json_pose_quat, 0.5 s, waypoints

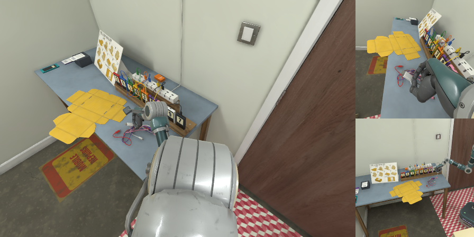R 357 -529 985, 36 21 -91, 51 -86 0, 0, tips 18 38 106, 20 52 108, 7 44 64, -10 43 57, -22 42 52. Base. Head -80 49. Camera 65 -81 1601, 12 -65 -75, -98 -18 0
{"arm": {"position": [0.357, -0.529, 0.985], "rotation": [0.056, -0.942, -0.257, -0.209], "gripper": 0.000, "thumb": [0.018, 0.038, 0.106], "index": [0.020, 0.052, 0.108], "middle": [0.007, 0.044, 0.064], "ring": [-0.010, 0.043, 0.057], "little": [-0.022, 0.042, 0.052]}, "base": [0.000, 0.000, 0.000], "head": [-1.393, 0.852]}

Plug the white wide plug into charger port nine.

{"arm": {"position": [0.303, -0.644, 1.038], "rotation": [0.053, -0.927, -0.342, -0.143], "thumb": [0.019, 0.048, 0.101], "index": [0.021, 0.042, 0.101], "middle": [0.007, 0.045, 0.063], "little": [-0.022, 0.042, 0.051]}}
